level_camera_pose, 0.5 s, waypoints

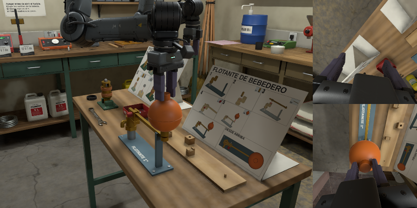R 25 240 701, 0 100 0, 71 0 71, 36. L 165 227 1247, 0 100 0, -51 0 -86, 94. Base. Camera 510, 0 36 93, 100 0 0
R506560425500600500571500571036 L541557562500600500449500414094 B500500500

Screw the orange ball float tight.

R506560425500600501570500571035 L541550562
